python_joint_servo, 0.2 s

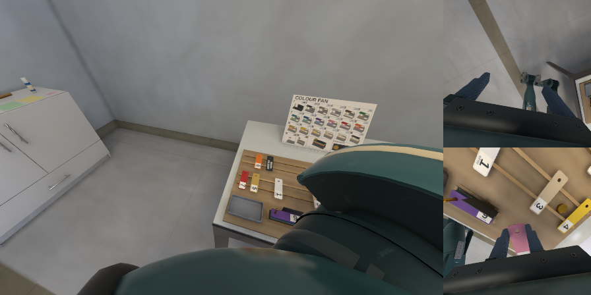R joints 71 130 -116 128 -108 52 6, 102 -490 101, -1 0 -100, -6 -100 0, 34. L joints 140 64 -123 105 113 -98 36, 405 340 400, 0 0 -100, 0 -100 0, 110. Torso joints 341. Base. Head -35 41. Camera 98 -47 612, 62 -43 -66, -57 -82 0
right.servo_j([1.246, 2.262, -2.028, 2.240, -1.882, 0.900, 0.104])
right.gripper.move(0.034)
left.servo_j([2.446, 1.115, -2.147, 1.830, 1.969, -1.705, 0.634])
left.gripper.move(0.110)
torso.move(0.341)
base.move(0.000, 0.000, 0.000)
head.move(-0.602, 0.720)

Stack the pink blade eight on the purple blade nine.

right.servo_j([1.244, 2.143, -2.007, 2.351, -1.991, 0.958, 0.124])
right.gripper.move(0.031)
left.servo_j([2.444, 1.116, -2.148, 1.831, 1.969, -1.704, 0.634])
